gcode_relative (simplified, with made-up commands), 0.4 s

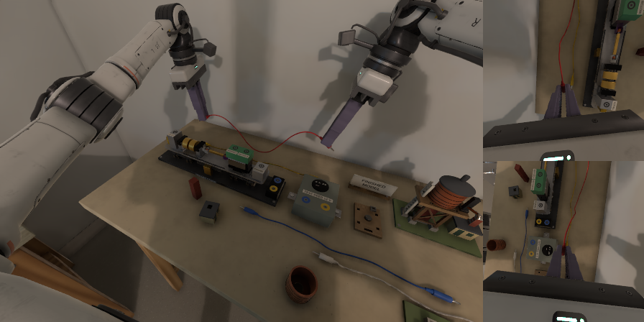R 585 -39 141, -10 27 -96, 98 -13 -14, 10. L 643 346 107, 10 -11 -99, -99 -12 -9, 10. Base. Camera 149 29 412, 70 26 -66, 35 -94 0

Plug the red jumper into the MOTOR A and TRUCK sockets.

T1 G91 G1 X-15.9 Y76.4 Z16.1 A14.3 B3.0 C-5.2 S0.0
T2 G91 G1 X-15.7 Y17.7 Z17.6 A-12.8 B1.2 C7.4 S0.0
